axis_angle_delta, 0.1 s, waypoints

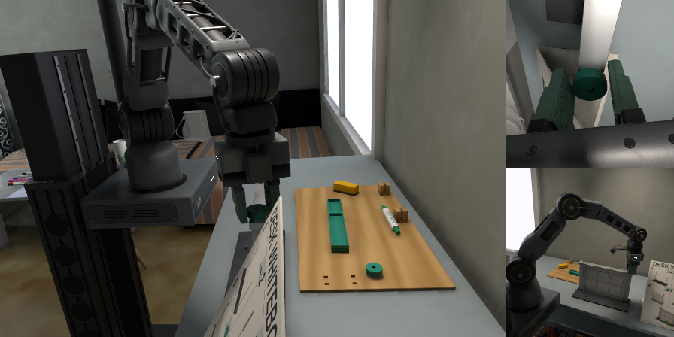R 375 -404 210, 0 0 -100, 94 34 0, 35. Base. Camera 444 -902 446, -13 94 -33, 99 11 -9

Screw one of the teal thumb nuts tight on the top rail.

position: 0.0 0.0 0.1; rotation: 0.00 0.01 1.00 39.1; gripper: 3.4
base: 0.0 0.0 0.0
